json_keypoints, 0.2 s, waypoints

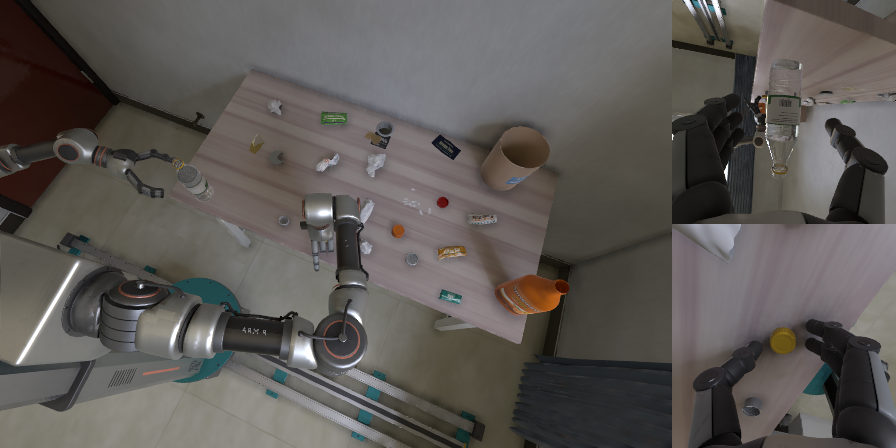R 420 -487 19, 1 0 -100, -93 -36 0, 49, tips 0 -34 145, 23 33 146, 0 33 146, -23 102 129. L 436 33 107, 14 -87 -48, 99 16 0, 98, tips 0 59 145, 23 -57 147, 0 -57 147, -23 -57 147. Base. Camera 136 -627 1005, 32 11 -94, 30 -95 -1
{"right": {"points": [419.3, -486.5, 139.2, 452.3, -474.1, 19.3, 387.5, -499.0, 19.0], "thumb": [0.0, -34.5, 144.9], "index": [23.0, 32.8, 146.4], "middle": [0.0, 32.6, 146.4], "ring": [-23.0, 102.4, 129.1]}, "left": {"points": [419.4, 136.9, 164.6, 494.3, 42.3, 107.2, 378.1, 23.6, 107.1], "thumb": [0.0, 58.8, 145.1], "index": [23.0, -56.5, 146.9], "middle": [0.0, -56.5, 146.9], "ring": [-23.0, -56.5, 146.9]}, "base": [0.0, 0.0, 0.000]}

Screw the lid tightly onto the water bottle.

{"right": {"points": [419.2, -486.6, 136.3, 446.3, -476.4, 16.5, 393.5, -496.3, 16.2], "thumb": [0.0, -26.0, 145.0], "index": [23.0, 24.7, 146.3], "middle": [0.0, 24.5, 146.2], "ring": [-23.0, 102.4, 129.2]}, "left": {"thumb": [0.0, 59.1, 144.7], "index": [23.0, -56.9, 146.9], "middle": [0.0, -56.9, 146.9], "ring": [-23.0, -56.9, 146.9]}, "base": [0.0, -0.1, 0.000]}
